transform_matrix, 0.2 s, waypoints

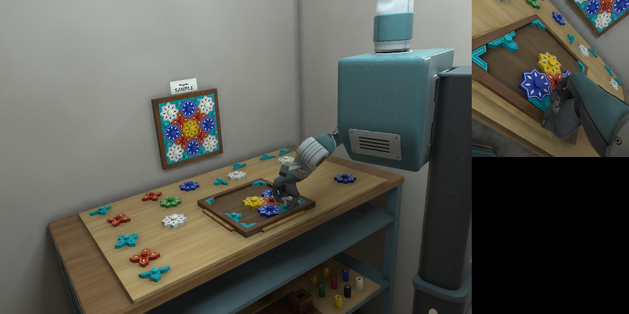R 384 -61 40, -3 -1 -100, 99 -12 -3, 8, tips 18 31 106, 18 62 107, 6 45 63, -10 42 56, -22 41 51. Base. Camera -249 774 580, 67 -66 -33, -72 -69 -8
matrix: 0.117 0.993 -0.029 0.384 0.993 -0.117 -0.012 -0.061 -0.015 -0.027 -1.000 0.040; gripper: 0.008; thumb: 0.018 0.031 0.106; index: 0.018 0.062 0.107; middle: 0.006 0.045 0.063; ring: -0.010 0.042 0.056; little: -0.022 0.041 0.051
base: 0.000 0.000 0.000

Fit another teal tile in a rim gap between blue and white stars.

matrix: 0.160 0.987 -0.022 0.382 0.987 -0.161 -0.013 -0.073 -0.017 -0.020 -1.000 0.058; gripper: 0.010; thumb: 0.018 0.029 0.106; index: 0.018 0.065 0.107; middle: 0.006 0.044 0.067; ring: -0.010 0.040 0.058; little: -0.022 0.040 0.053
